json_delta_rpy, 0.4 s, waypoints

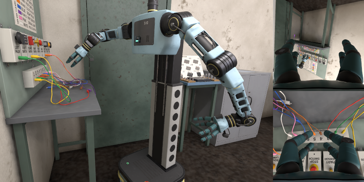R 460 -332 1025, 63 -30 -71, 42 91 0, 25, tips 18 -21 131, 19 21 131, -19 21 131, -19 -21 131. L 3 365 724, 64 -67 -39, 68 72 -12, 112, tips 19 66 131, 19 -66 131, -19 -66 131, -19 66 131. Base. Camera 710 781 1101, -56 -79 -24, -82 58 2

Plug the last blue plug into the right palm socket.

{"right": {"position": {"x": -0.1, "y": -0.3, "z": 0.0}, "rotation": {"roll": 0.1, "pitch": -0.1, "yaw": 0.0}, "thumb": {"thumb_x": 0.0, "thumb_y": 0.3, "thumb_z": 0.2}, "index": {"index_x": 0.0, "index_y": -0.3, "index_z": 0.2}, "middle": {"middle_x": 0.0, "middle_y": 0.1, "middle_z": 0.0}, "ring": {"ring_x": 0.0, "ring_y": 0.3, "ring_z": 0.1}}, "left": {"position": {"x": -0.1, "y": -0.3, "z": 0.2}, "rotation": {"roll": 0.1, "pitch": 0.0, "yaw": 0.0}, "thumb": {"thumb_x": 0.0, "thumb_y": 0.1, "thumb_z": 0.0}, "ring": {"ring_x": 0.0, "ring_y": 0.1, "ring_z": 0.0}}, "base": {"forward": 19.1, "left": -37.6, "turn_left": -12.7}}
